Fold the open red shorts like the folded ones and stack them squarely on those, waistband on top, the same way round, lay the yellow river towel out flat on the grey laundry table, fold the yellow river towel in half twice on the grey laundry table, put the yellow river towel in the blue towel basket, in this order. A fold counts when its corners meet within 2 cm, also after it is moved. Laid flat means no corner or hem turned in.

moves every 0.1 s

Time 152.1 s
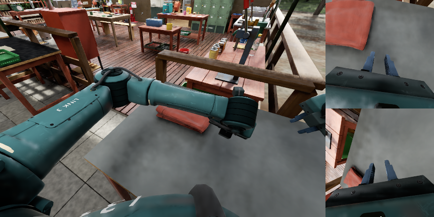C542 R611590324515590542525538411030e624563235 L553598329530581550581505442029e463550323 E515542

B501507440
B501508433
B500508426
B500508422
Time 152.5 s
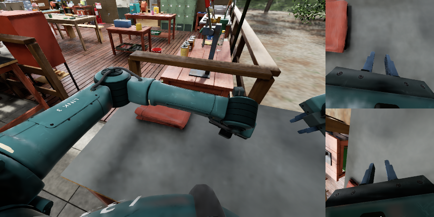C543 R611590324515589542525538411030e624563236 L553598329530581550581505442029e462550323 E515542

B501508421
B501509421
B501509423
L500499500 B501508427
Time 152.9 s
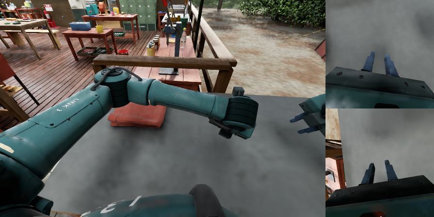C542 R611590324515589542525538411030e624563236 L553598329530581550581505442029e463550323 E515542

B501507433
B500506441
B500505450
B500504460
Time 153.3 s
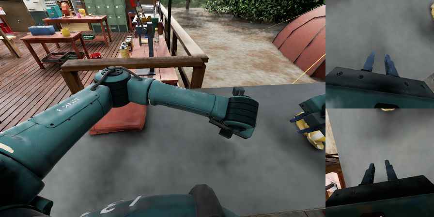C542 R611590325515589542525538411030e624563234 L553598329530581550581506442029e464550324 E515542

B500503471
B500502483
hold
hold
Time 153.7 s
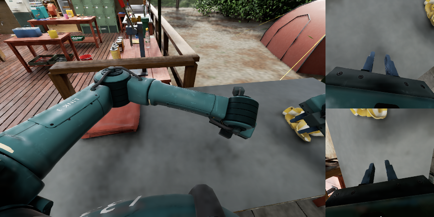C542 R611590324515589542525538411030e624563232 L553598329530581550581505442029e465550324 E515542

hold
hold
hold
L491499501500499500500
L482498503501497499500
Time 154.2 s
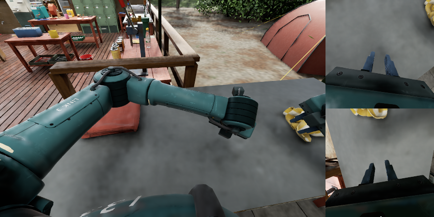C542 R611590324515590542525538411030e624563232 L552598329530581550581505442029e464550324 E515542

L476497504501496499500
L474497504501496499500
L473497504501495499500
L471497505502495499500
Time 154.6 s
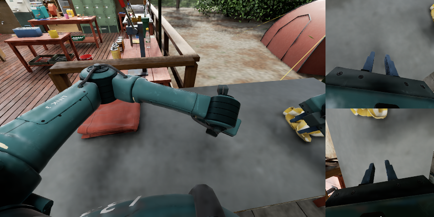C542 R611590325515589542525538411030e624563232 L543596331529580553584505447029e455549327 E515542

L469497506502495499500
L467497506502494499500
L465498506501494499500
L464498507501494499500
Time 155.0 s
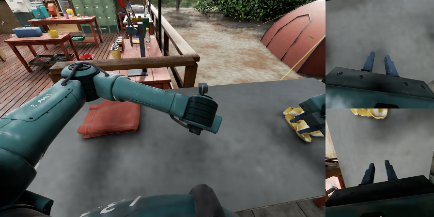C542 R611590324515590542525538411030e624563232 L529595333526578557589504454029e443548328 E515542

L463497508502494499500
L461497508502493499500
L460498508502493499500e464502495
L459498509502493499500
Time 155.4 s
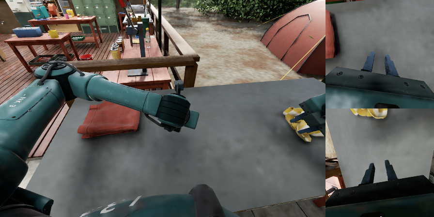C542 R611590324515589542525538411030e624563232 L511594337522576561593503463029e428548327 E515542

L457499510502493499500
L455499511502493499500
L455499511502492499500
L455499511502492498500
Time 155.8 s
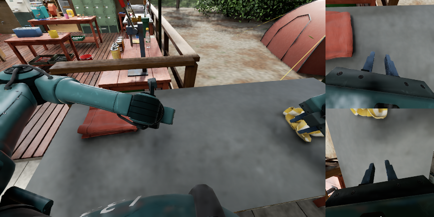C542 R611590324515589542525538411030e624563232 L492593342516574566596502473029e410548322 E515542

L454499512503492498500
L452499513503492499500
L452499513503494499500
L452499513503496499500
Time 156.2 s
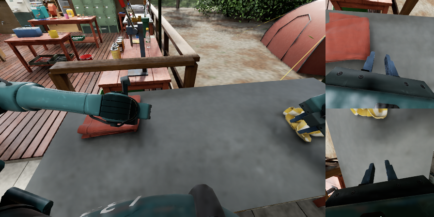C542 R611590324515590542525538411030e624563232 L475593347511571569599501483029e391547311 E515542

L450500513504499499500
L448500513505501499500
L446500512506501499500
L445501511506501499500
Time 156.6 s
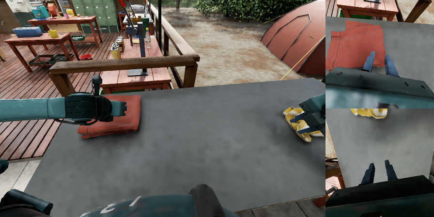C542 R611590324515589542525538411030e624563232 L450593353512566574599500484029e373545290 E515542

L445501512505501499500
L445502513505501499500
L447502514505502499500
L448503514505502499500e492495464
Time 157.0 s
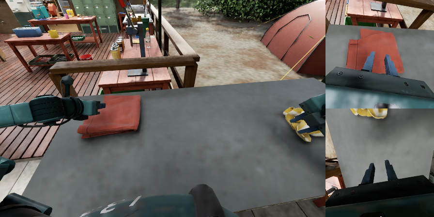C542 R611590324515590542525538411030e624563232 L430594358514561578598500482029e364542268 E515542

L451502516506501499500e496498474
L454503518506501499500e498498483
L458504520505501499500e499498492
L462504521505501499500
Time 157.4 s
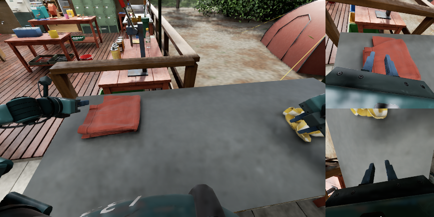C542 R611590325515589542525538411030e624563232 L410595366517554582598500480029e363541260 E515542

L467504524505501499500
L471505526504501499500
L476505528504502499500
L481506528504503499500
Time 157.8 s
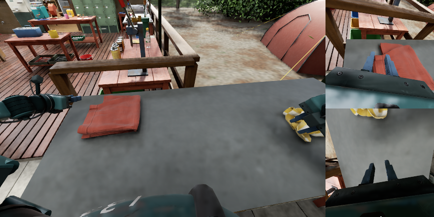C542 R611590324515590542525538411030e624563232 L395598378520548585597499477029e364541265 E515542

L486506523504503500500
L490505517503502500500
L493504513502502500500
L494505513501502499500
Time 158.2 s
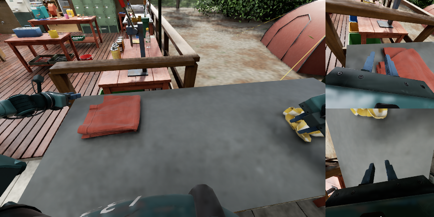C542 R611590324515589542525538411030e624563232 L391600386524544587596500473029e365543272 E515542

L492506514501503499500
L489511520502504499500
Re500500499 L486516525503505499500e510520524
L485518527503505499500e512524527
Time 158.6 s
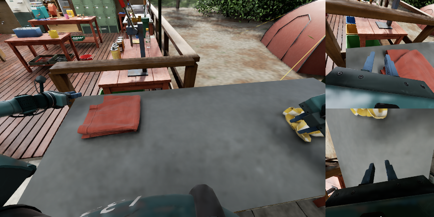C542 R611590325515589542525538411030e624563232 L387604393529541586595500469029e368547280 E515542

L484521526503504499500e516524529
L487517525504504499500
L489515522504504499500
L491516520502503500500e523521531
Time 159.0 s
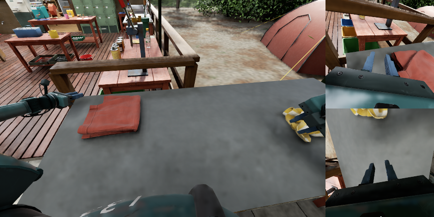C542 R611591325515589542525538411030e624563232 L382612403536537586592500462029e376558292 E515542

L494514519501503500500e527518531
L498510516501502500500e526517527
L499509512501501500500e527518524
L498510510501501500500e538523524
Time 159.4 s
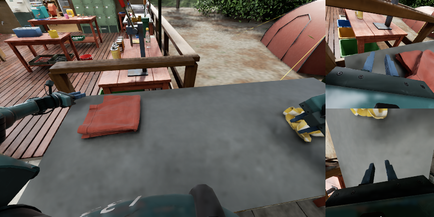C543 R611590324515590542525538411030e624563232 L381617410540535585590500457029e388565304 E515542

L500506507501501500500e535522521
Le519512510
hold
hold
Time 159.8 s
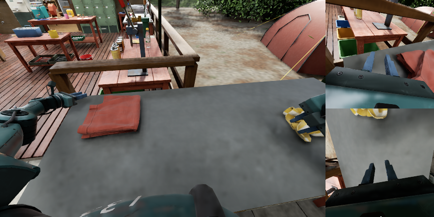C543 R611590324515590542525538411030e624563232 L381618413541534584590500456029e397571309 E515542

hold
L500500500
L500499500
L499494499
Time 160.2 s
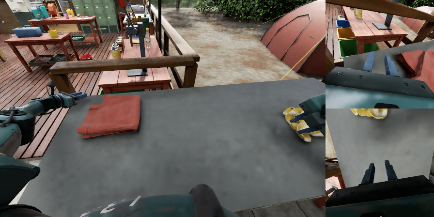C542 R611590324515590542525538411030e624563232 L381619413541534584590500456029e396570309 E515542

L500490496
L500485493e471471484
L501481491500499500500e472469483
L500479489e475470481
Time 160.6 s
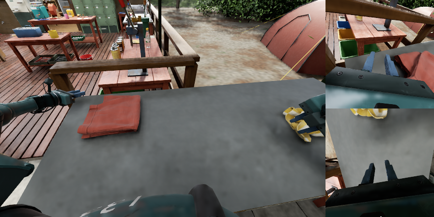C542 R611590324515590542525538411030e624563232 L381613410540534585590500457029e384559302 E515542

L501476488500499500500e477474480
L501476488e481478480
L501477489e485481480
L501480490499499500500
